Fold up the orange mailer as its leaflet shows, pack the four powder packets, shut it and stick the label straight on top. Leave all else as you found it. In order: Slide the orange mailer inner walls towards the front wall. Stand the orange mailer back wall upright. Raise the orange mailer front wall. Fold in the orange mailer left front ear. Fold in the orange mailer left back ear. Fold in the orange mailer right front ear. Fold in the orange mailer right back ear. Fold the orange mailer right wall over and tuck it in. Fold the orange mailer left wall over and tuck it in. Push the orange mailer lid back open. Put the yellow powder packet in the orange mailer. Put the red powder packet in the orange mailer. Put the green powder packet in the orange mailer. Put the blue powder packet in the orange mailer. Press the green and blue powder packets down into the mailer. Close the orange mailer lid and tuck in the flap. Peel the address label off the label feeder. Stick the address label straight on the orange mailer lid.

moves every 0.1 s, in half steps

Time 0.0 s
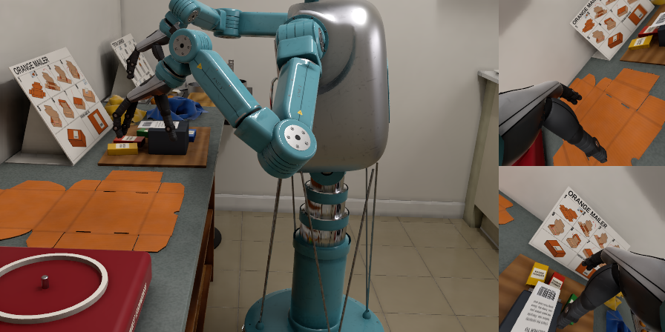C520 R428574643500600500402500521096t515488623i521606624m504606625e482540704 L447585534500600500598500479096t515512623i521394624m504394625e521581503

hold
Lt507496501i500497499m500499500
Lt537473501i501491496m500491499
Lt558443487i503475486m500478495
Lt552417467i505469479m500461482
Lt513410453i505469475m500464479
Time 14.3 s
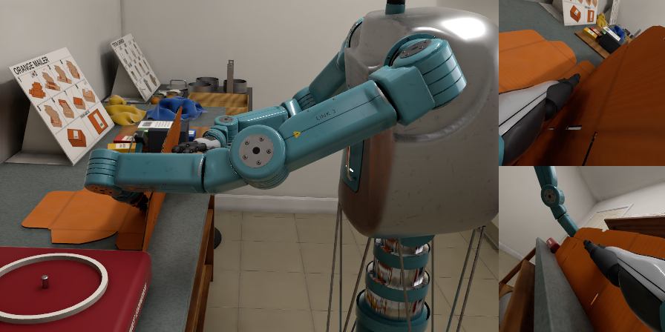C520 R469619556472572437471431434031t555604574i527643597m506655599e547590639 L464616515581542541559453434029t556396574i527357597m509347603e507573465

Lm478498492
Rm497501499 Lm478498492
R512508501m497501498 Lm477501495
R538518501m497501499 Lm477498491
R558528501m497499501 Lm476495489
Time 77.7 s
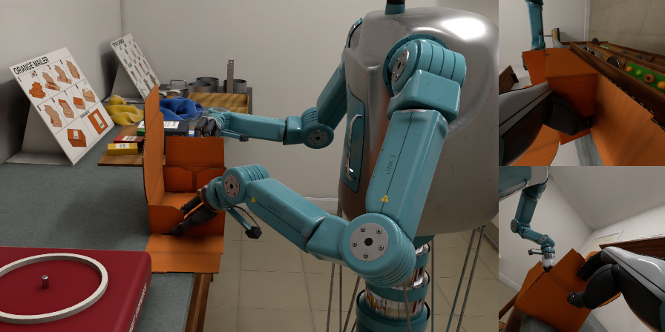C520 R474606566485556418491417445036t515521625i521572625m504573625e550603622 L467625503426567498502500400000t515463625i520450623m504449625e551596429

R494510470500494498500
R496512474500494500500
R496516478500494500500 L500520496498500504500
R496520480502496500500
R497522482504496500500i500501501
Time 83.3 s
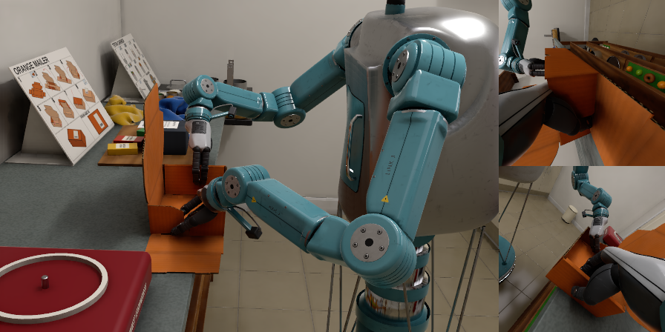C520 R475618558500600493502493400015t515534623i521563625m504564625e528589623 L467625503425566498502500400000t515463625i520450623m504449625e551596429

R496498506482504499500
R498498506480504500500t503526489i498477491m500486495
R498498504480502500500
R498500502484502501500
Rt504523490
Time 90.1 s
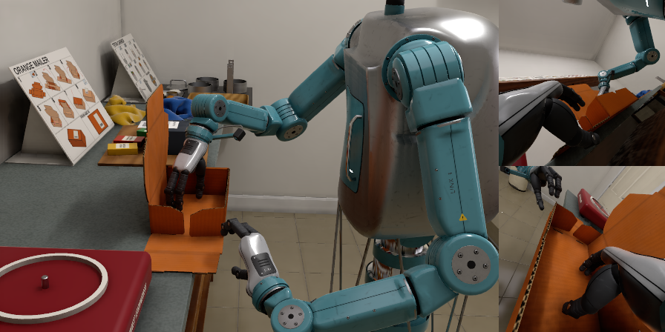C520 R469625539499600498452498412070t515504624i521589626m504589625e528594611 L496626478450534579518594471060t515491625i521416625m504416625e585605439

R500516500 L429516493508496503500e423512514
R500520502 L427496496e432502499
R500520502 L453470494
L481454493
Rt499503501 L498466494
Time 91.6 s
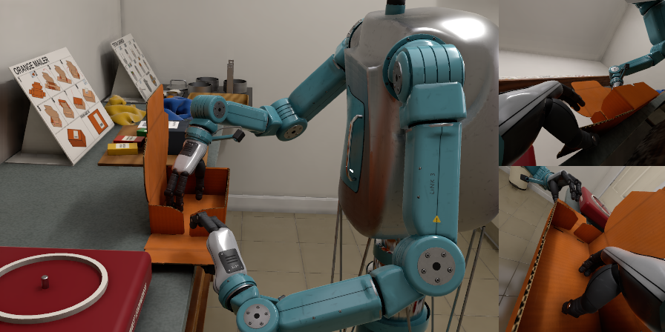C520 R469626539499600500452499412065t516505625i521584626m504586625e527594610 L482620476448531580517595474060t515491624i521416625m504416625e574606439

Rt500509500i500498500m500499500 L498502500
Rt500506500i500501500m500502500 L498488502t500499501
Rt499504500i500502500m500503500 L498462506500502500500
Rt499503500i500503500 L497444512500504500500
R500520502498500500500i500504500 L495440518500508500500e502488478
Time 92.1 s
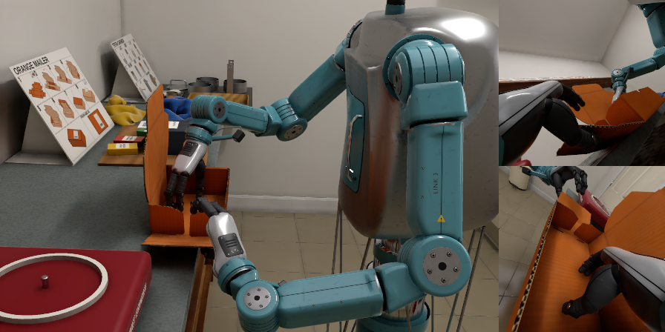C520 R468626539499600499452499412067t516504624i521584626m504588625e527594610 L482612478450531581516595474061t515492625i521416625m504416625e575605438

Rt499502500m500501500 L492442525500510500500
L491444533500510500500t500497499
R502520502i500504500 L489450539500510500500
Rm500501500 L489458545500510500500t500496499
L490464551498508500500
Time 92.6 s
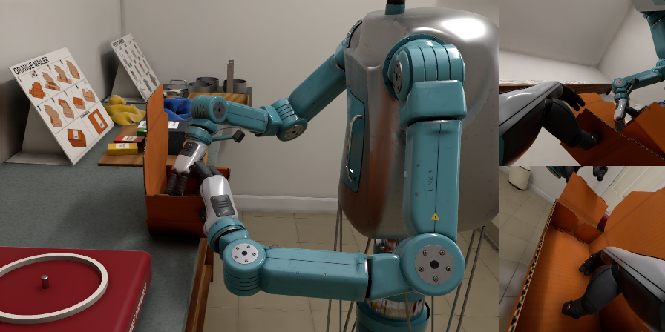C520 R468626539499600499452499412068t516504624i521586626m504588625e527594610 L481599488457532585514595472060t515491624i521416625m504416625e572604434

Rt500502500 L490470557496508498500
L489476561494510496500e469494492
L487484561490510495500
L485494561488512495500
L483504562483512493500t500498501
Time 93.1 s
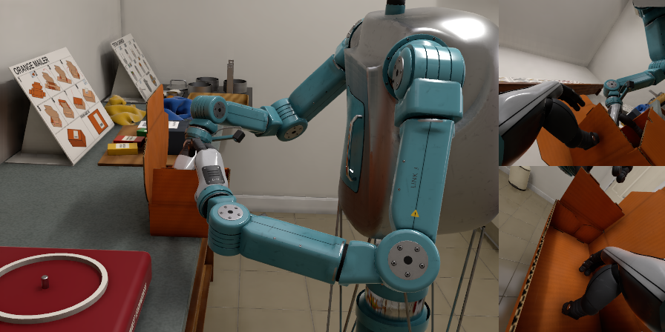C520 R468626539499600499452499412069t516503624i521586626m504588625e527594610 L478594504467541585514591462059t515490624i521416625m504416625e563602433

L484518557479510492500
L490532553479504492500t501499501
L493534541486500495500
L496520520494500498500
L499498488504500502500t501503500
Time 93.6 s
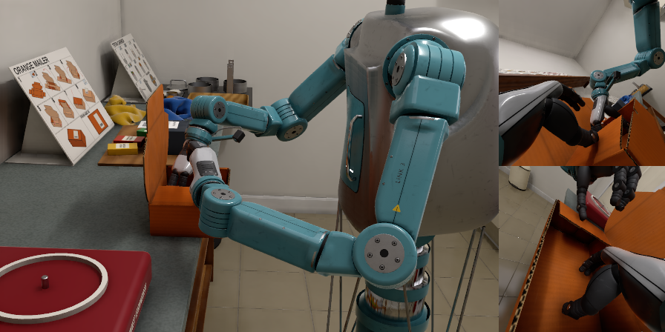C520 R468626539499600499452499412069t516504624i521586626m504588625e527594610 L476600513472552580517585450056t515487625i521416625m504416625e555601433

L505472456518496505500
L511470431523494506500t501505500e541504491
L514486417517494507500e545498484
L509506411506496504500t500505500e534490475
L505516411496500498500e517480465
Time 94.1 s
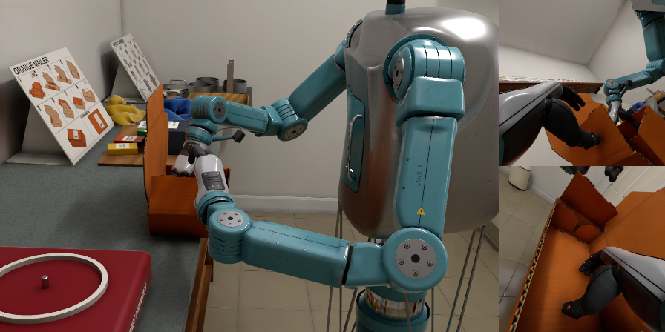C520 R468626539499600499452499412069t516504624i521587626m504588625e527594610 L479596494467542584515591461061t515492625i521416625m504416625e564600430

L501522410490504495500e503472458
L501524410486506495500t500499500e497468458
L503530413486506495500e495468464
L508540419483506493500t500498500
L505558437483506493500
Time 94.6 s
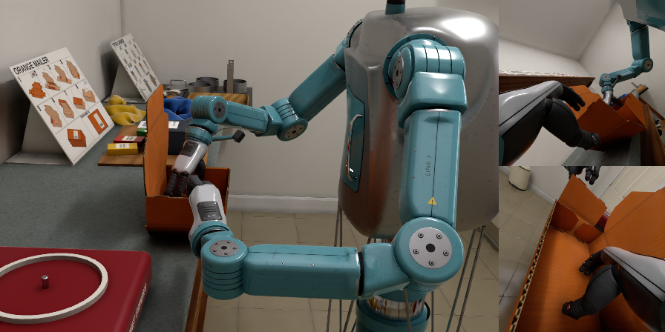C520 R468626539499600499452499412069t516504624i521587626m504588625e527594610 L481605472473554580517584449061t515492625i521416625m504416625e564593420

L499574462486506495500
L495564484492504497500
L496534496
hold
hold
hold
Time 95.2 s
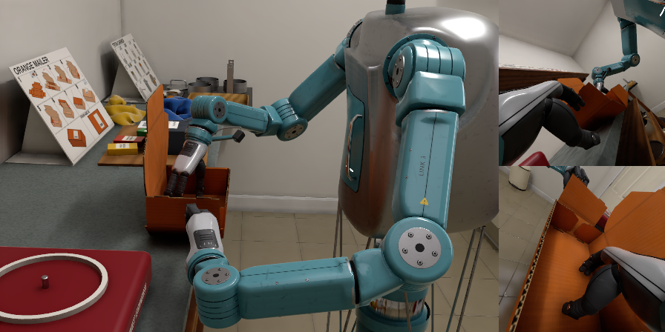C520 R468626539499600499452499412069t516504624i521587626m504588625e527594610 L481615468476558577517581444060t515491625i521416625m504416625e561593422

L492488527500504500500t500495500i500506500m500506500
L486476553502506500500t500490500i500512500m500511500
L485470565504506502500t500489500m500511500
L485472565504506502500t500498500i500501500m500501500e481506512
L485476561504506500500t500494499i500503500m500501500
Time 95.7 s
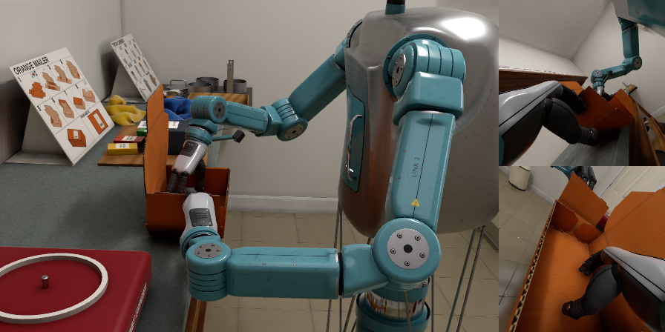C520 R468626539499600499452499412069t516504624i521587626m504588625e527594610 L478610481479557580514582445041t516482625i521426625m504426625e558595424

L486480557502506500500t500490498i500506499m500503499
L488486551
L490490547500504500500t500491499i500506499m500505499
L491498541500506500500t500504501i500496501m500500501
L493504535500506500500
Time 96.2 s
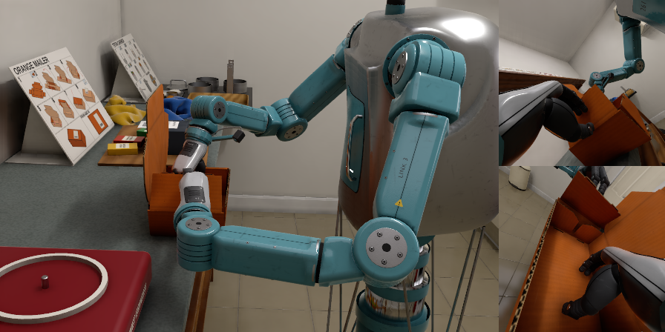C520 R468626539499600499452499412069t516504624i521587626m504588625e527594610 L476606494483556581511583445026t516472623i521433624m504429625e552596429

L494512531500506500500i500493502
L494514527500506500500i500495501
L496516522
L495516516500504500500
L495518514498504498500
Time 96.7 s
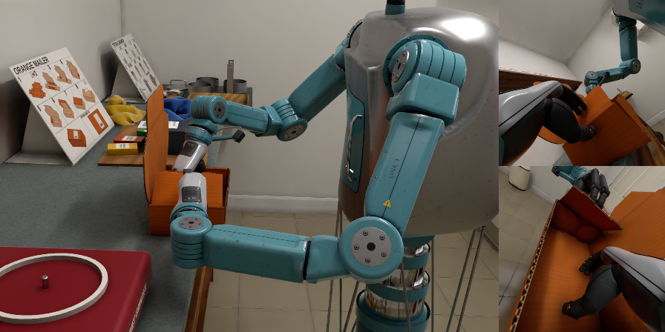C520 R468626539499600499452499412069t516504624i521587626m504588625e527594610 L475609500487556582508583445037t515478624i521425626m504428626e548598433

L497520512496504498500i500501500
L497522510492502499500i500502499
L497522508486500499500i500503499
L497518510478502498500
L497516512472504496500m499503499e482476477
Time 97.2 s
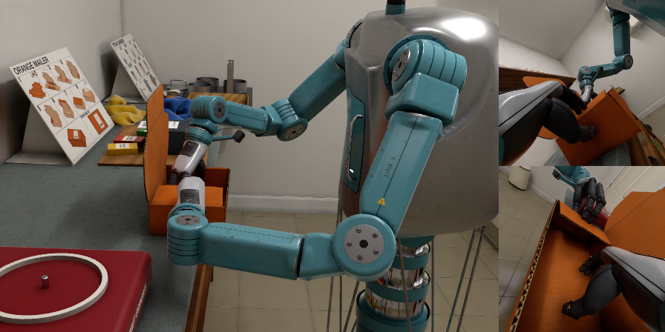C520 R469626539499600499452499412069t515503624i521587626m504588625e527594610 L475613503489564576508577437037t515479624i521427625m504426626e546597433

L497514514465504495500t500498500m500502499e478470474
L499512514461504495500t500493499i500503500m500502499
L499508512461506495500
L499508512461506495500
L501510514462506497500t501495499
